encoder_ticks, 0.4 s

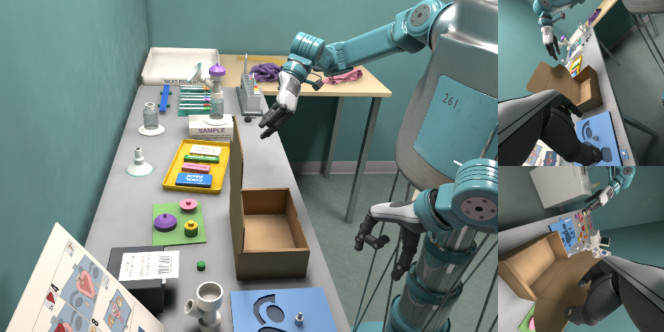R joints 25 55 -24 126 55 -63 -36, 461 -244 254, 54 -19 -82, 33 94 0, 26, tips 15 18 125, 16 75 126, 6 43 75. L joints 31 41 -30 115 67 -78 -35, 420 171 199, 17 4 -98, -24 97 0, 44, tips 15 -7 125, 15 -87 126, 6 -44 74. Torso joints 480. Base. Camera 839 566 684, -33 -79 -52, -93 36 6
2338,2674,1773,3478,2670,1336,1635,26,15,18,125,16,75,126,6,43,75,2403,2518,1704,3360,2809,1164,1648,44,15,-7,125,15,-87,126,6,-44,74,480,0,0,2048

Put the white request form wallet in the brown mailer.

2338,2673,1773,3482,2667,1334,1638,27,15,18,125,16,75,126,6,44,74,2401,2520,1706,3362,2809,1165,1648,44,15,-7,125,16,-87,126,6,-43,74,480,-3,-107,1922
